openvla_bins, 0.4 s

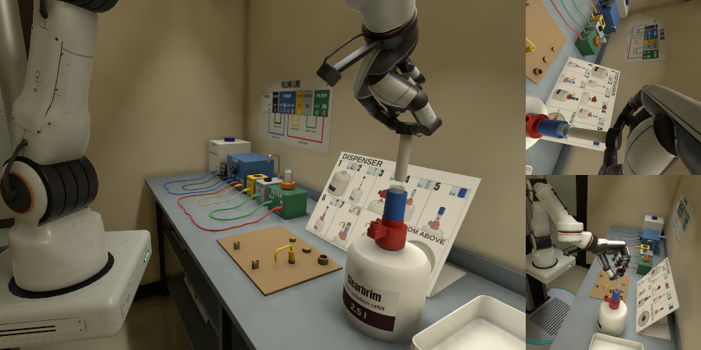R 266 -75 504, 68 68 27, -14 -25 96, 16, tips 24 40 154, 24 92 156, 9 63 89, -14 60 80, -31 59 73. Base. Camera 1182, 2 -97 -24

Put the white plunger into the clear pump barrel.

127 135 130 128 128 128 1 128 128 128 128 128 128 128 128 128 128 128 128 128 128 128 128 128 128
